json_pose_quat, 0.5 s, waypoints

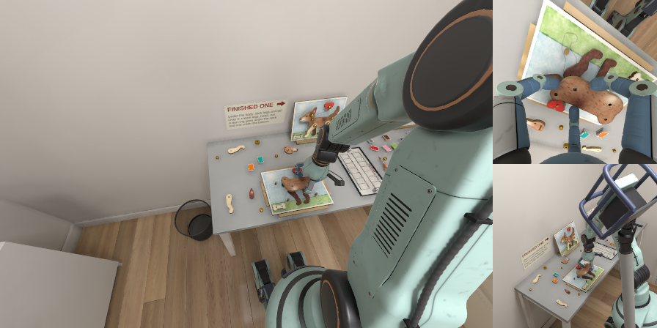R 323 -115 69, 0 0 -100, 3 100 0, 52, tips 0 -34 137, 30 16 133, -31 16 135. Base. Camera 46 194 665, 57 -12 -81, -21 -98 0
{"arm": {"position": [0.323, -0.115, 0.069], "rotation": [0.001, 0.013, 1.000, 0.002], "gripper": 0.052, "thumb": [0.000, -0.034, 0.137], "index": [0.030, 0.016, 0.133], "middle": [-0.031, 0.016, 0.135]}, "base": [0.000, 0.000, 0.000]}

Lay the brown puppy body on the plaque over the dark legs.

{"arm": {"position": [0.327, -0.118, 0.065], "rotation": [0.000, 0.013, 1.000, -0.002], "gripper": 0.037, "thumb": [0.000, -0.033, 0.137], "index": [0.024, 0.015, 0.131], "middle": [-0.025, 0.015, 0.132]}}
